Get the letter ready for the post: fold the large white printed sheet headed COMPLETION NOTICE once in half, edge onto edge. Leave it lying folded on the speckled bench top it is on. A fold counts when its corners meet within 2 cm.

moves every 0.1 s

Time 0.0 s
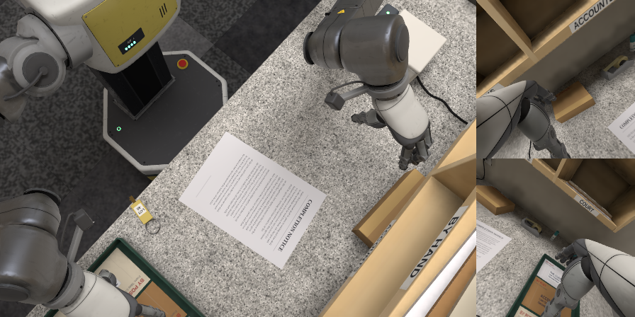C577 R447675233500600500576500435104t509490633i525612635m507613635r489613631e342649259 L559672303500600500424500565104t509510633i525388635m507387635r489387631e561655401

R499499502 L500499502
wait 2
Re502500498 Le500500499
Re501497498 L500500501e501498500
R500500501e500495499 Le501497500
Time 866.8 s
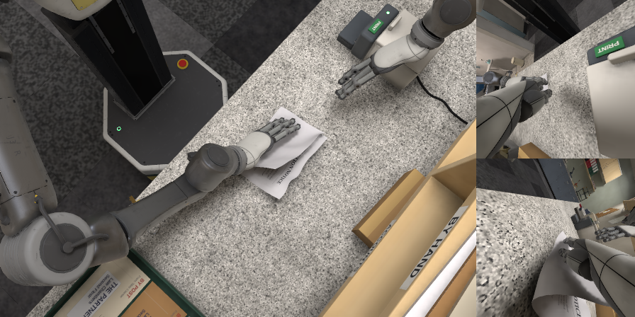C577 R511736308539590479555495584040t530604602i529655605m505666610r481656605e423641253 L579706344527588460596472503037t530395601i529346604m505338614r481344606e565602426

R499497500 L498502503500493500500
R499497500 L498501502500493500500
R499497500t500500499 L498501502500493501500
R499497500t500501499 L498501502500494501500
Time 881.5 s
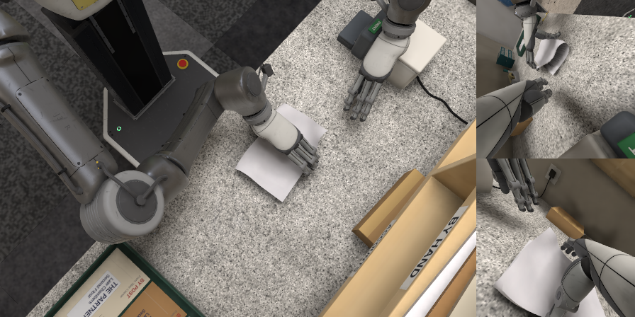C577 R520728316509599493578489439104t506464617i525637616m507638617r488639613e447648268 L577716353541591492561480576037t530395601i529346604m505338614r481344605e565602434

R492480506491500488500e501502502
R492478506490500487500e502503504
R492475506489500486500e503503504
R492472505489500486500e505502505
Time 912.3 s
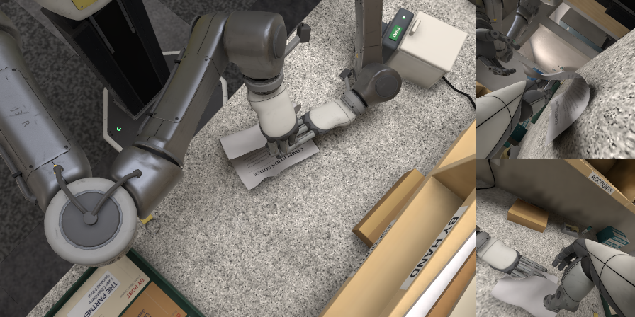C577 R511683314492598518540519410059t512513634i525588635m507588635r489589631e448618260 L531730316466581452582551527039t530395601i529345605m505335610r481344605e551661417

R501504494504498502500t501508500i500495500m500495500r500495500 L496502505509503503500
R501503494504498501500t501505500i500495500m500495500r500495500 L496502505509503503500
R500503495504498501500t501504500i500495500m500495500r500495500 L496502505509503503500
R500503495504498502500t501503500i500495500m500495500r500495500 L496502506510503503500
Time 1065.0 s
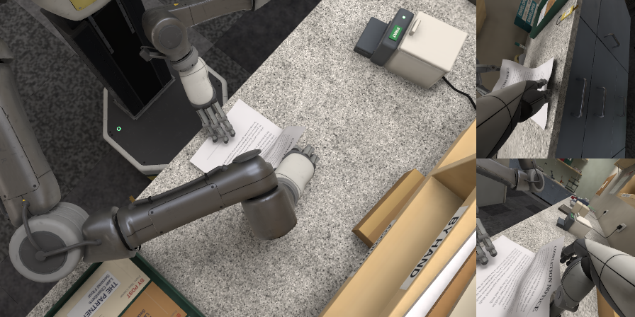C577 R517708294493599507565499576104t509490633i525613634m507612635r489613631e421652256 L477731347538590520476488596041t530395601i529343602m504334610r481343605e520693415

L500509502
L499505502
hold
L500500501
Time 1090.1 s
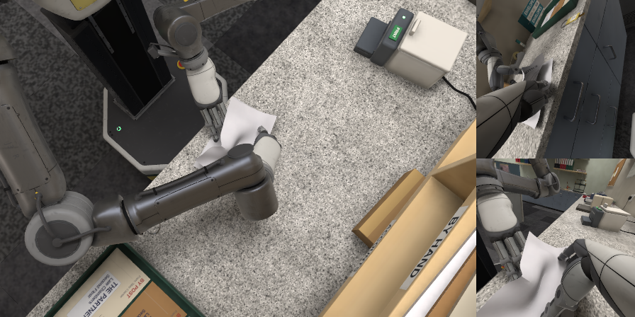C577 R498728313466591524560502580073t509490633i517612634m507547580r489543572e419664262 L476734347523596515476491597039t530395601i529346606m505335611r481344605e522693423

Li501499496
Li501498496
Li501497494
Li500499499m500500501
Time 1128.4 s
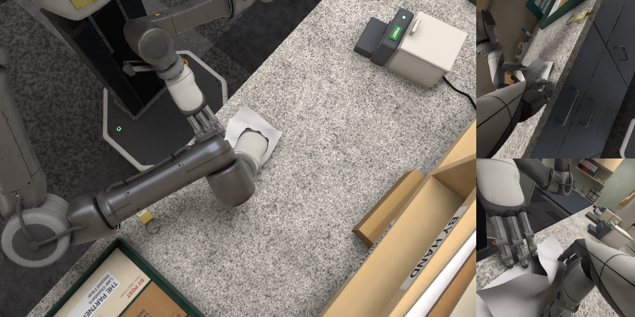C577 R496730311493600504547500588072t509490633i516609635m507547580r489543572e407667261 L466735343521596521456491589040t530395601i529344603m504334610r481344605e506701416

hold
hold
Li500501502
hold
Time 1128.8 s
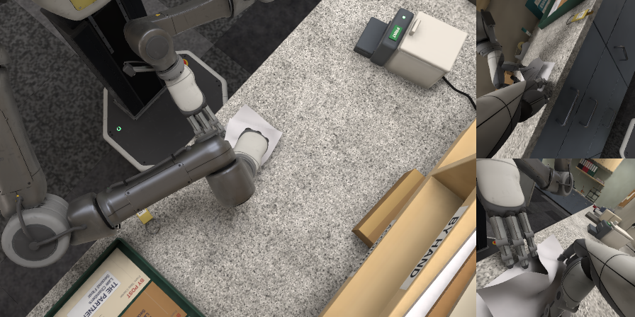C577 R496730311493600504547500588072t509490633i516610635m507547580r489543572e407667261 L466735343521596521456490589040t530395601i529345604m504334609r481344605e505701416

R500497501501500503500
R500494501503500506500 Li500500501
R501492501504500508500 Lm501502502
R501491501504500508500 Li500500499
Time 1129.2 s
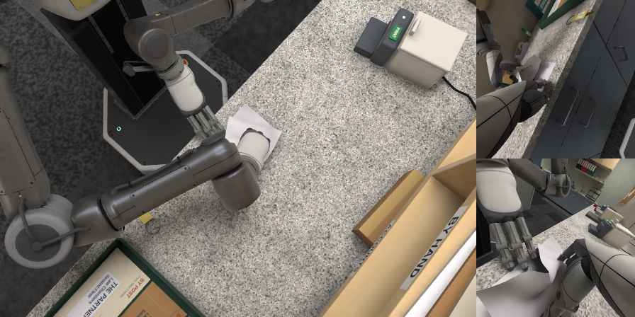C577 R495728311486599507547500588072t509490633i516610635m507547580r489543572e411665261 L466735343521596521456490589040t530395601i529345605m505334610r481344605e505701416

R501490501504501508500 Lm501502503
R500490501504501509500 Li500499499
R498489501505501510500 Li500501501
R497488502505501510500 Li500501501
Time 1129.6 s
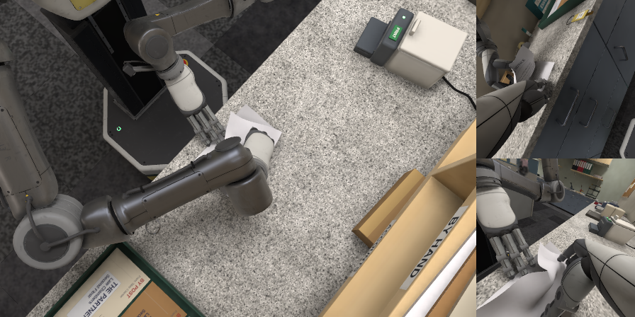C577 R495724311474595514548501588072t509490633i516610635m507547580r489543572e415663260 L466735343521596521456491589040t530395601i529344604m505334610r481344605e505701416

R498487502505502510500
R498486502505502511500
R498486502505502511500
R499486501505502510500
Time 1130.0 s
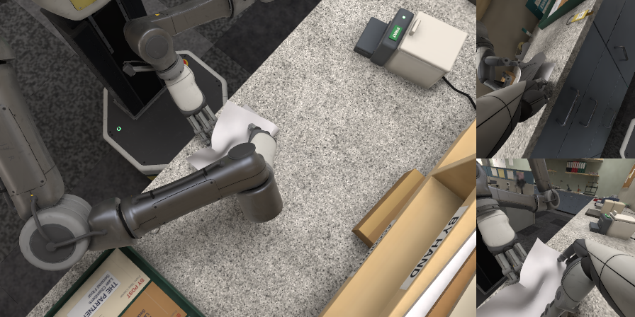C577 R494718312460589521551502586072t509490633i516610635m507547580r489543572e420660260 L466735343521596521456491589039t530395601i529345604m505335610r481344605e505701416

R500486500504503508500
R502485500503503506500
R503484499503503505500
R504485499503503505500
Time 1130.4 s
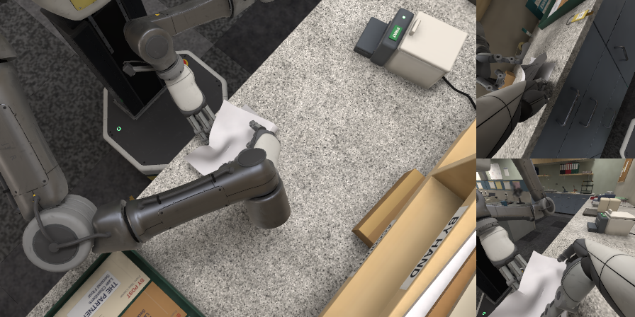C577 R494712312453584528554503584072t509490633i516610635m507547580r489543572e422658260 L466735343521596520456491589039t530395601i529345604m505335610r481344605e505701416

R505485498503503506500 Lm500501502
R505485499503502505500
R504490499502501503500
Lm501500499
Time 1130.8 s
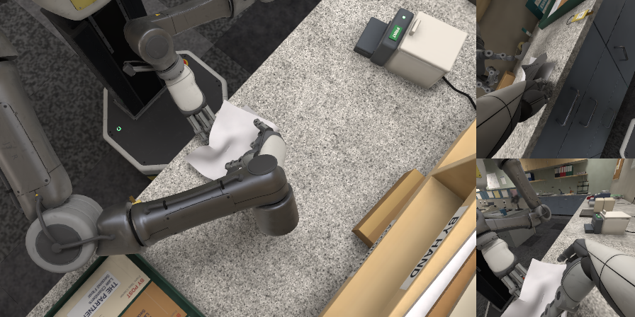C577 R496707311448579533556503583072t509490633i516610635m507547580r489543572e425656260 L466735343521596521456491589040t530395601i529345604m504334610r481344605e505701416

hold
R499499501 Lm501501500
R499497501 Lm501502501
R499487501 Lm501500499
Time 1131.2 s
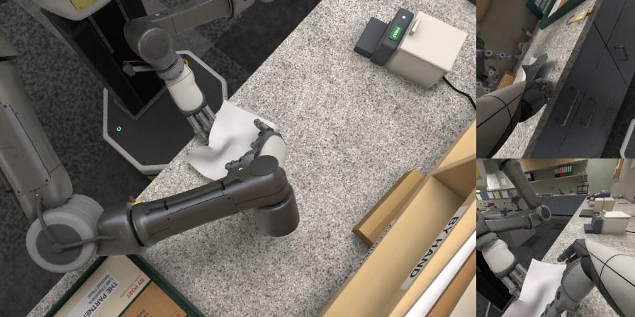C577 R496706311448579533556503583072t509490633i516610635m507547580r489543572e425656260 L466735343521596520456491589039t530395601i529345604m505335611r481344605e505701416

R499478501499500499500e500487493 Lm501500499
R496482499495500495500 Lm501500498
R491492495491500490500 Lm501500498
R484497489489500487500 Lm501499497
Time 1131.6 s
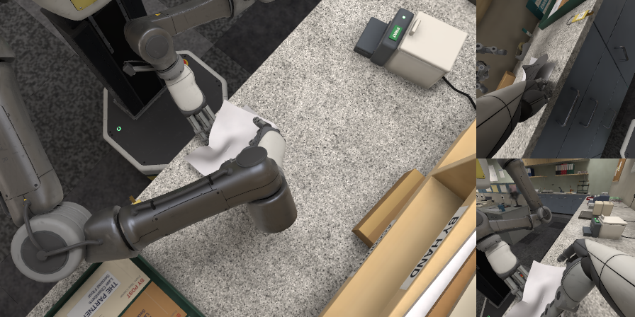C577 R494700309454584527557504582072t509490633i516610635m507547580r489543572e421651256 L466735343521596520456491589039t530395601i529345604m505335611r481344605e505701416

R477498481489500486500 Lm501498496
R471499475489500485500 Lm501497495
R467501471488500485500 Lm501497493
R464501467488500486500 Lm501495491
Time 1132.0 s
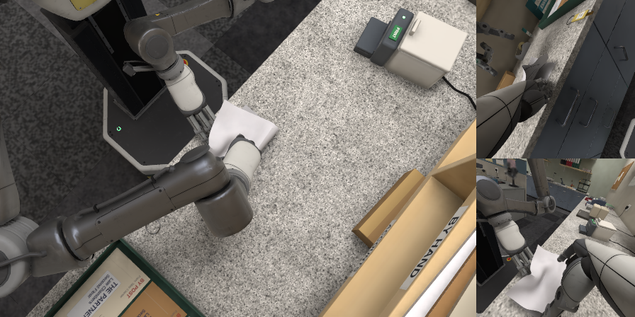C577 R484701298474596512558506581072t509490633i516610635m507547580r489543572e401647250 L466735343521596521456491589041t530395601i529345604m505333608r481344605e505701416

R462501465488500486500 Lm500498495
R460502464488500486500 Lm499502503
R460502465488500487500 Li501501501m499504507
R462503467488500487500 Lm500503505
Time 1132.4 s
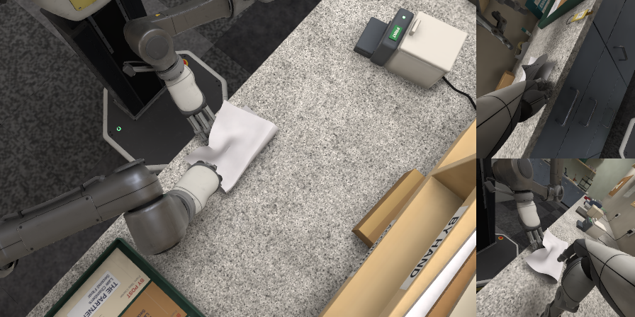C577 R471702284492600497559507580072t509490633i516610635m507547580r489543572e374641249 L466735343521596521456490589041t530395601i528345604m505332606r481344605e506701416

R467503471489499487500 Lm500502503
R480501483493499492500
R493500495
Li501501501
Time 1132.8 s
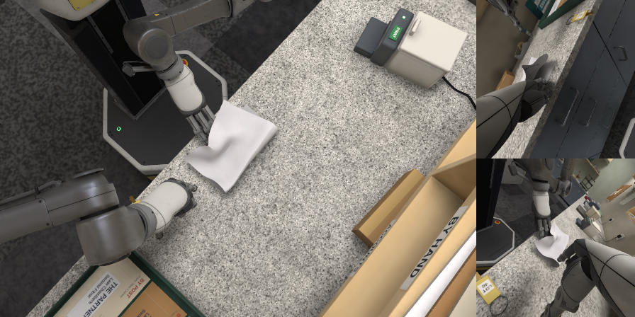C577 R460702273507599485560508580072t509490633i516610635m507547580r489543572e359635251 L466735343521596521456490589040t530395601i529345604m505334609r481344605e506701416

Lm500501502
hold
Li500501502m500502502
Lm501501500
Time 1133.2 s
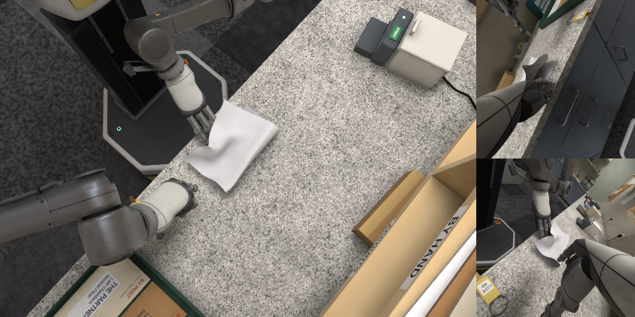C577 R460703273507599485560508580072t509490633i516610635m507547580r489543572e359635251 L466735343521596521456491589040t530395601i529345605m504334610r481344605e506701416

R499499502 Lm501501501
Li500500501m501502501
Li500500499m501502502
Li499500500
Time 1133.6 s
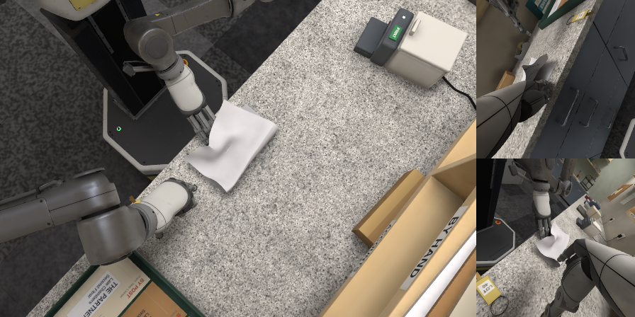C577 R460703273507599485560508580072t509490633i516610635m507547580r489543572e359635251 L466735343521596521456491589040t530395601i529345605m505335610r481344605e506701416

Li500501501
Li500499499
Rt501511503i502506498m500500509r500500502
Rt508550504i505525488m498515537r500498519
Rt515585490i510541474m497564554r497529552 Li500500499m501501501
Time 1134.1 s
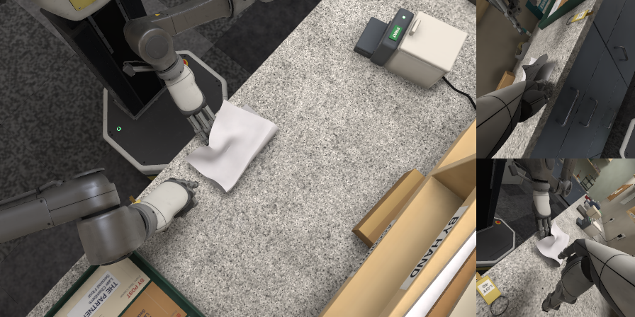C577 R460703273507599485560508580051t513522638i520624629m505554609r489541586e359635251 L466735343521596521456491589040t530395601i529344604m505335610r481344605e506701416

Rt519595467i510537473m498609522r493586547 Li500500499
Ri507521482m500593492r493605512 Li500500499
Ri503507493r496577480 Li500499498
Rt503511489i501501499m501513489
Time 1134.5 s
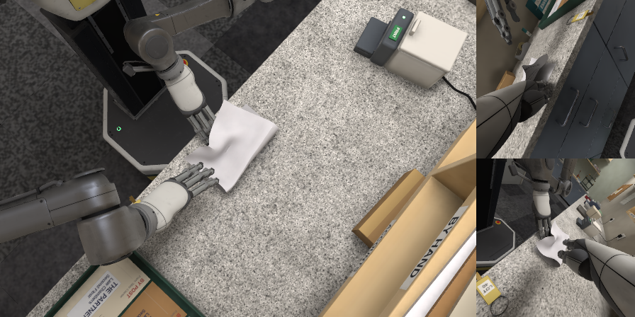C577 R460703273507599485560508580038t530601605i528652608m504659617r481651611e359635251 L466735343521596520456491589039t530395601i529346606m505335610r481344605e506701416

Ri501501498m501508492r499510490 Li500499497m501500501
R497502500499500499500 Li501499496
R486512495498500497500i500500499m500503497 Li501498495
R475522490497500496500i500504495r500501499 Li501497494m500501502
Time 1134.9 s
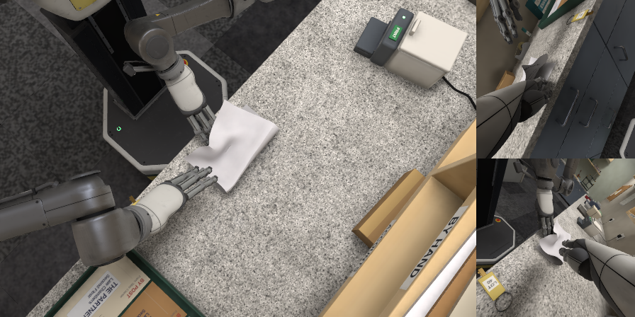C577 R457706271509598483560508580037t530605601i528650611m505666610r481656605e356634252 L466735343521596521456490589040t530395601i529344602m505333609r481344605e506701416

R471526488496500495500 Li500500501
R473525489496500495500 Li499502504
R478523492496500495500 L500500501
R483521495496500496500 Li500501502m501502502
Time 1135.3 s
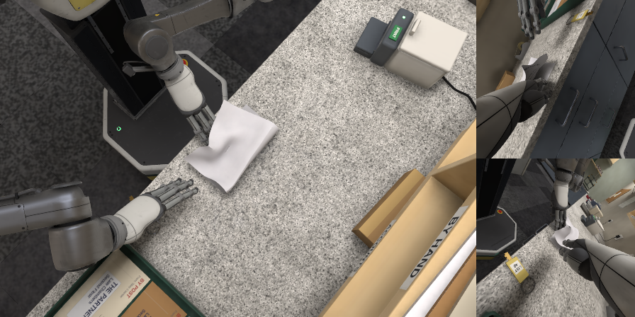C577 R446717266516596478561508579038t531605601i528652609m505666610r481657605e346633257 L466735343521596521456490589040t530395601i529345604m504334610r481344605e506701416

R488519498496500496500
R493517500496500497500 Lm501502501
R497516502498500498500 Li500500499m501502502
R500515504499500499500 Lm501502502
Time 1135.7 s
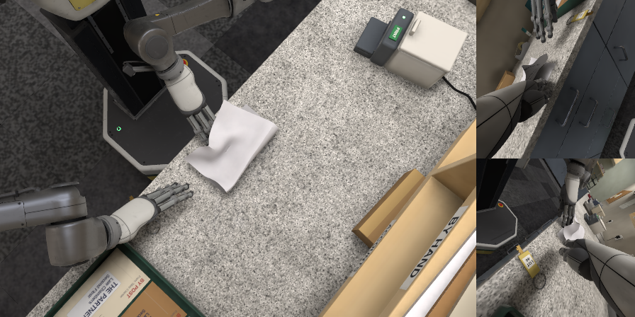C577 R444724266520595475561508579038t531605601i528652609m505666610r481657605e342636260 L466735343521596521456490589040t530395601i529345604m504334610r481344605e506701416

R501514505 Li500501500
R502513506
R504511508 Li500500501
R506510510 Lm501502502
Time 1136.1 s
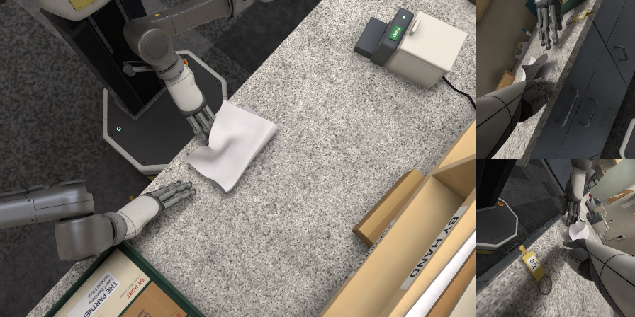C577 R445730268520595475561508579038t531605601i528652609m505666610r481657605e343642261 L466735343521596521456490589040t530395601i529345604m505334610r481344605e506701416

R510508513
R511506514
R507503510
hold
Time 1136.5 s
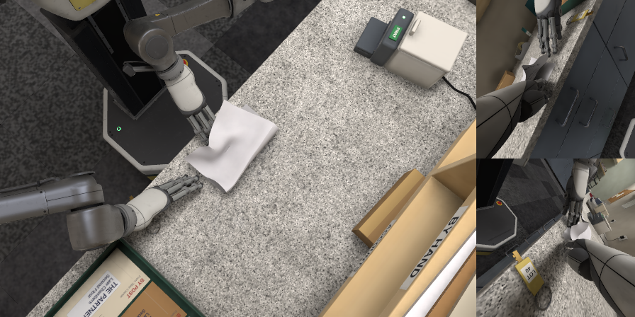C577 R449733272520595474561508579038t531605601i528652609m505666610r481657605e345649262 L466735343521596521456490589040t530395601i529344604m505334610r481344605e506701416

Lm501502503
hold
R498499502
R492500506502500502500
R486501510504501504500
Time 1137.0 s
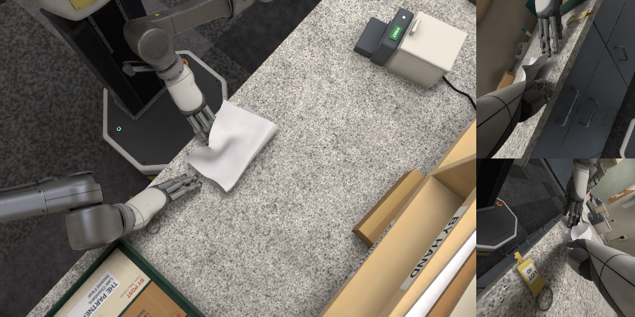C577 R447733273519595475561508579038t531605601i528652609m505666610r481657605e344648263 L466735343521596521456491589040t530395601i529345604m505334610r481344605e506701416

R485501511506501505500
R488500510506501504500 Lm501502502
R492499508504501504500
R496499507503500503500
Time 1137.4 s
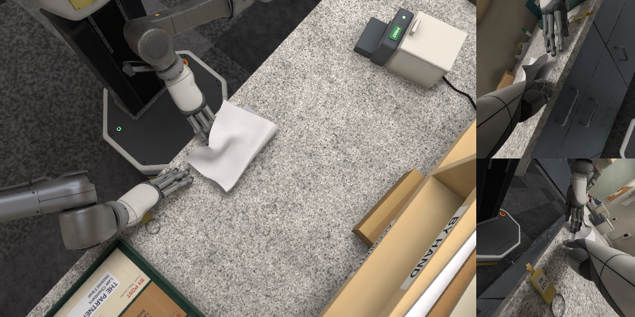C577 R442733277513598482562506578038t531605601i528652609m505666610r481657605e343645262 L466735343521596521456491589040t530395601i529345604m505334610r481344605e506701416

R501499507
R504499508
R507499511
R508499513
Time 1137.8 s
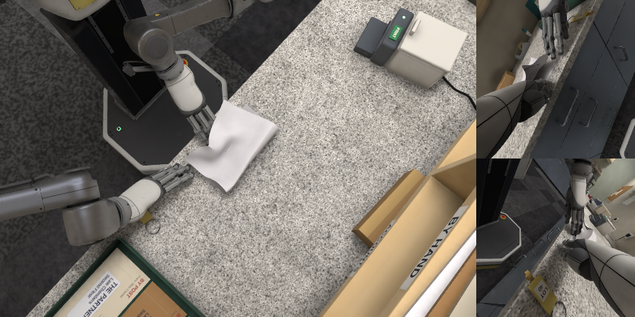C577 R443733280511598484561506579038t531605601i528652609m505666610r481657605e344647262 L466735343521596521456491589040t530395601i529345604m505334610r481344605e506701416

R508499513
R508499512
R507498510
R507496507
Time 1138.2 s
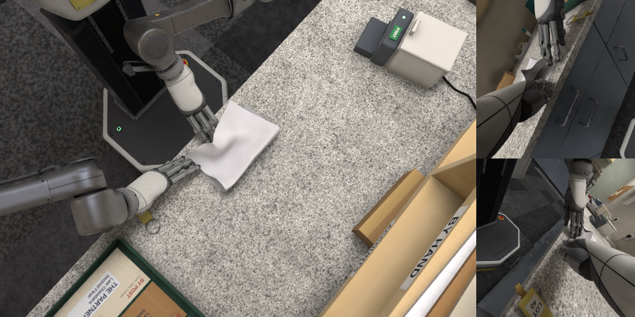C577 R446733285511598484561506579038t531605601i528652609m505666610r481657605e346651263 L466735343521596521456491589040t530395601i529345604m505334610r481344605e506701416

R507493505
R507490503 Li500500499
R507487502
R508486501 Li500501500
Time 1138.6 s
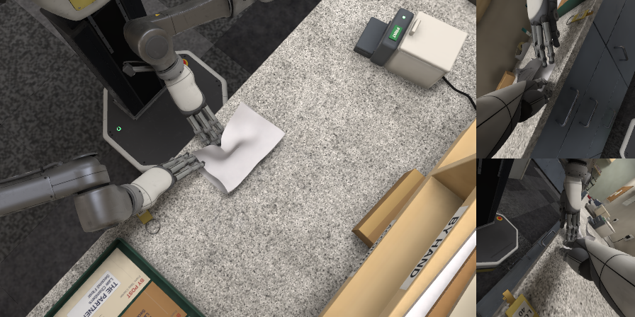C577 R449730286512598484561506579038t531605601i528652609m505666610r481657605e348651262 L466735343521596521456491589040t530395601i529345604m505334610r481344605e506701416

R509487501 Li500500501
R509488501
R509487501
R510486500
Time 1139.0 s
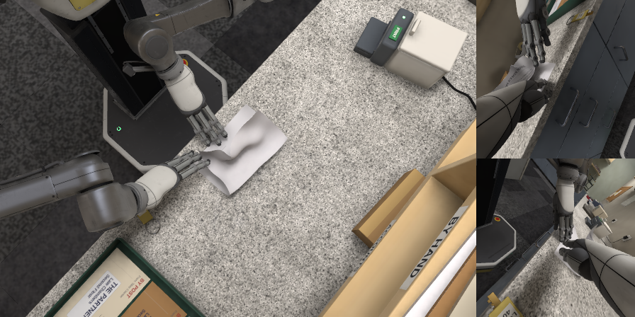C577 R453724286511598484561506579038t531605601i528652609m505666610r481657605e351650260 L466735343521596521456491589040t530395601i529344604m505334610r481344605e506701416

R511487499
R512487499 Li500501500
R512488498
R512489498
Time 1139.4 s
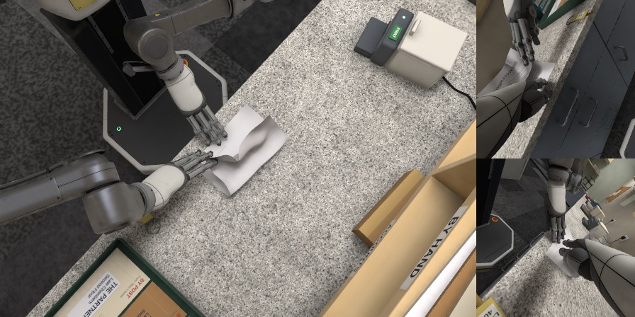C577 R458719284512598484561506579038t531605601i528652609m505666610r481657605e355650258 L466735343521596521456491589039t530395601i529345604m505334610r481344605e506701416

R512489497 Lm501501502
R513489496
R514490495
R515491494 Lm501500500
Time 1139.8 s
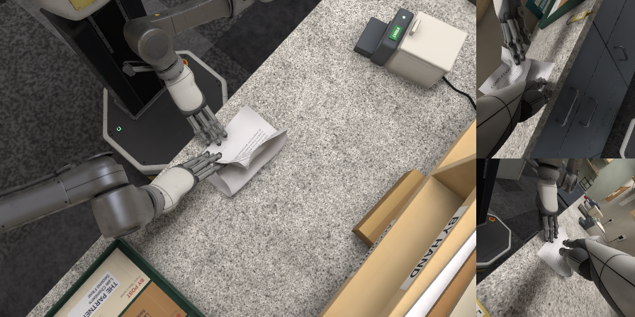C577 R463715282512598484561506579038t531605601i528652609m505666610r481657605e360649256 L466735343521596521456491589040t530395601i529345604m505334610r481344605e506701416

R515492493 Lm501500499
R514492493 Lm501500499
R509495496 Lm501500498
Lm501501500
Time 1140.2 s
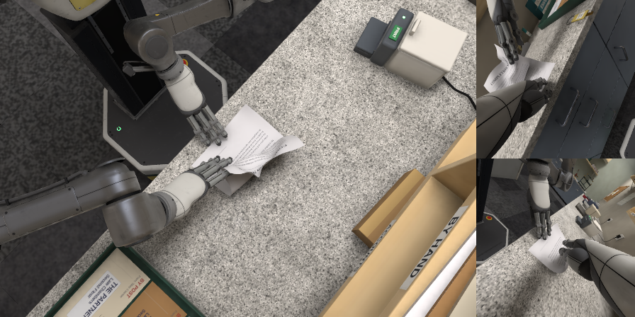C577 R469713279511598484561506579038t531605601i528652609m505666610r481657605e365649254 L466735343521596520456491589039t530395601i529345604m505334611r481344605e506701416

Lm501500499
Lm501500499
Lm501500498
Lm501499497
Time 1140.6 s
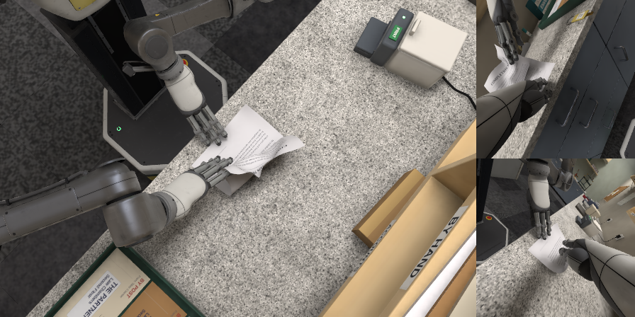C577 R469713279512598484561506579038t531605601i528652609m505666610r481657605e365649254 L466735343521596520456491589039t530395601i529345604m505335611r481344605e506701416

Lm501498495
Lm501497494
Lm501497493
Lm499500500
